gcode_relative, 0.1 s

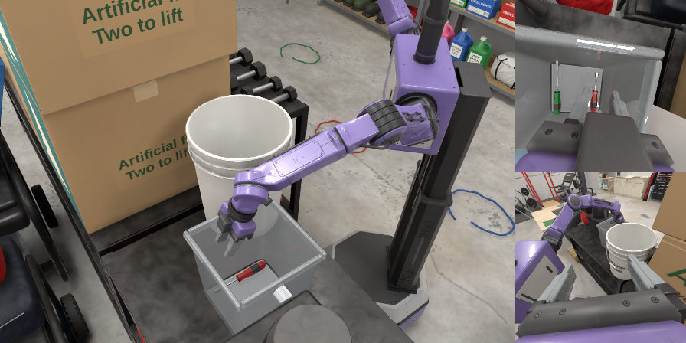R 439 -80 1459, -14 90 -41, 98 19 8, 94. L 536 648 1112, 30 10 -95, 64 -75 12, 38. Camera 331 1334 2045, 13 -71 -69, -98 -18 0

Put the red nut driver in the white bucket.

T2 G91 G1 X-4.1 Y-6.0 Z-22.1 A-2.7 B2.0 C0.1 S38.3
